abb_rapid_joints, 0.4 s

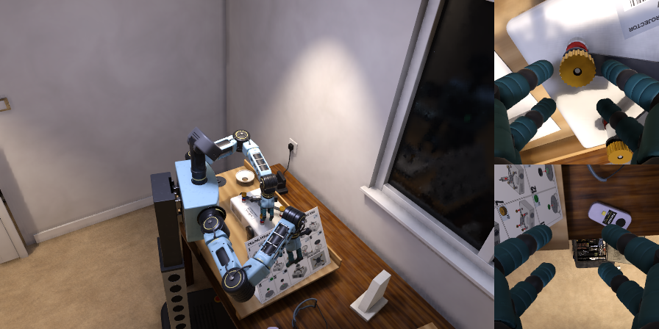R joints 111 91 -83 124 106 -113 114, 335 -371 404, 0 0 -100, 20 -98 0, 38, tips 19 -27 131, 19 28 131, -19 27 131, -19 -27 131. L joints 94 28 -100 112 -90 81 164, 386 42 232, 0 0 -100, 18 98 0, 37, tips 19 27 131, 19 -26 131, -19 -26 131, -19 26 131. Torso joints 759. Base. Camera -114 -1277 1607, 23 77 -60, 96 -27 3
T_ROB_R: MoveAbsJ [110.8,90.5,-83.1,123.5,105.7,-113.0,114.3], vmax, fine, tool0;
T_ROB_R: g_MoveTo 38.4;
T_ROB_R: Set_thumb [18.6,-27.0,131.4];
T_ROB_R: Set_index [18.6,27.6,131.1];
T_ROB_R: Set_middle [-18.6,27.1,130.9];
T_ROB_R: Set_ring [-18.6,-27.2,131.0];
T_ROB_L: MoveAbsJ [94.1,27.9,-100.2,112.5,-90.0,80.8,164.1], vmax, fine, tool0;
T_ROB_L: g_MoveTo 36.7;
T_ROB_L: Set_thumb [19.0,26.8,130.9];
T_ROB_L: Set_index [18.6,-26.2,130.6];
T_ROB_L: Set_middle [-18.6,-26.2,130.6];
T_ROB_L: Set_ring [-18.6,26.0,130.6];
Set_torso [759.4];
Set_base [0.0,0.0,0.0];

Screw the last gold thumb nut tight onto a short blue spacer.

T_ROB_R: g_MoveTo 38.9;
T_ROB_R: Set_index [18.6,27.5,131.2];
T_ROB_R: Set_middle [-18.6,27.2,130.9];
T_ROB_R: Set_ring [-18.6,-27.1,131.4];
T_ROB_L: MoveAbsJ [94.1,28.1,-100.2,112.5,-90.1,80.8,163.9], vmax, fine, tool0;
T_ROB_L: g_MoveTo 15.5;
T_ROB_L: Set_thumb [19.0,14.8,130.9];
T_ROB_L: Set_index [18.6,-15.2,130.6];
T_ROB_L: Set_middle [-18.6,-15.2,130.6];
T_ROB_L: Set_ring [-18.6,15.0,130.6];
